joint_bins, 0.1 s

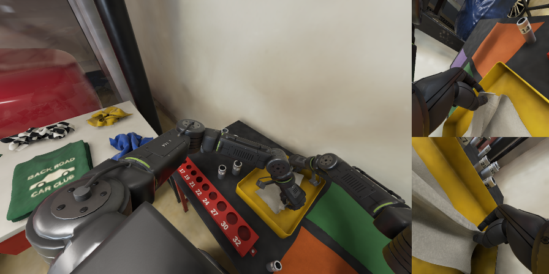R joints 72 13 -96 40 116 -38 -70, 676 -65 37, 25 -6 -97, 27 96 0, 0, tips 11 30 104, 14 42 105, 6 38 53, -9 36 47, -19 35 42. L joints 71 20 -92 92 89 -46 -43, 456 -78 88, 16 -6 -98, 26 96 -1, 0, tips 12 -32 103, 15 -45 104, 6 -38 52, -8 -36 47, -18 -35 43. Torso joints 699. Base. Head 36 44. Camera 121 49 623, 58 43 -69, 59 -81 0

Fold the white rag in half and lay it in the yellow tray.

131 130 127 133 126 128 133 0 128 128 128 128 128 128 128 128 128 128 128 128 128 128 128 130 129 129 130 129 126 130 0 128 128 128 128 128 128 128 128 128 128 128 128 128 128 128 123 128 128 128 128 128
